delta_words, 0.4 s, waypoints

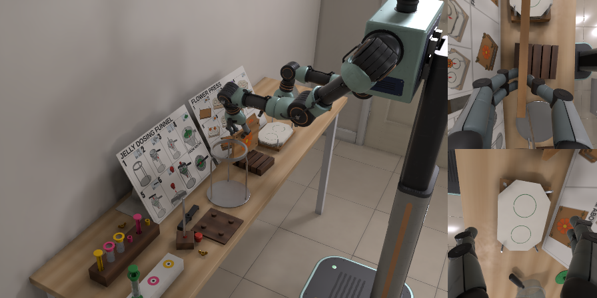R 250 1116 1902, -16 99 -3, -94 -14 32, 126, tips 0 -84 140, 12 82 142, -12 82 142. L 75 1072 1702, 20 94 29, 82 0 -57, 6, tips 0 12 145, 12 -11 146, -12 -11 146. Base. Camera 1229, 0 56 83, 100 -1 0

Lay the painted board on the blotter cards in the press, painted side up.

R right 6 up 65 near 48 tipaway 1 ccw 22 tipleft 16t500500500i500500500m500500500 L right 37 up 28 away 18 tipaway 1 ccw 16 tipright 18 close 6t500479489i500517492m500516493 B500500500
